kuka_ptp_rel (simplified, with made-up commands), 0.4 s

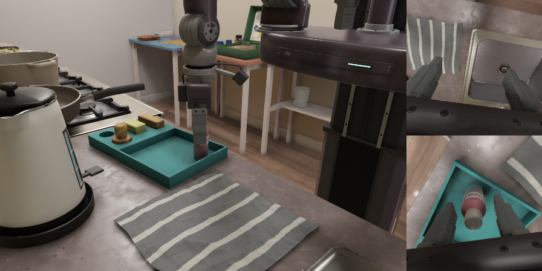R joints -4 31 30 117 3 2 41, 343 -169 986, 0 0 -100, 65 76 0, 58. L joints 1 -1 13 114 0 54 -1, 366 195 1248, 0 0 -100, 0 100 0, 94. Torso joints 873. Base. Camera 759 354 1276, -58 -71 -41, -78 63 0

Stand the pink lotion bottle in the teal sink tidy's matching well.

R: PTP_REL {A1 0.06, A2 0.99, A3 3.28, A4 -3.02, A5 -0.20, A6 -1.24, A7 0.14}
